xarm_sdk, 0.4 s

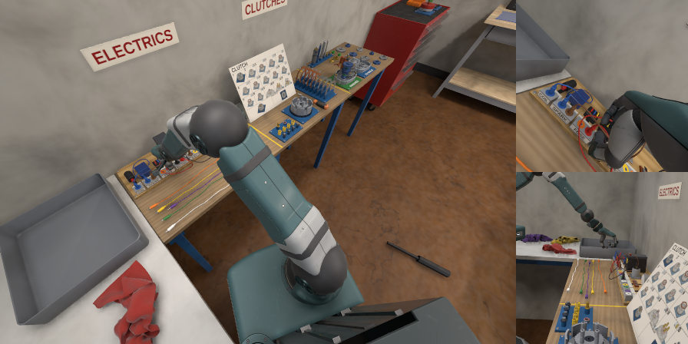R 619 363 968, 13 8 -99, 84 52 15, 8, tips 18 31 106, 18 63 107, 6 43 74. Base. Camera 8 151 1629, 56 -18 -81, -30 -95 0
arm.set_servo_cartesian([618.8, 363.5, 968.2, 171.5, 0.1, 121.8])
arm.set_gripper_position(68)
arm.move_thumb(17.8, 30.7, 106.1)
arm.move_index(18.0, 63.3, 107.4)
arm.move_middle(6.1, 43.5, 74.1)
base.move(0.0, 0.0, 0.0)

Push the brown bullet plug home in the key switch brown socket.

arm.set_servo_cartesian([695.5, 291.7, 964.2, 172.2, -0.1, 113.3])
arm.move_thumb(17.8, 30.8, 106.1)
arm.move_index(18.0, 63.5, 107.4)
arm.move_middle(5.9, 43.6, 73.9)
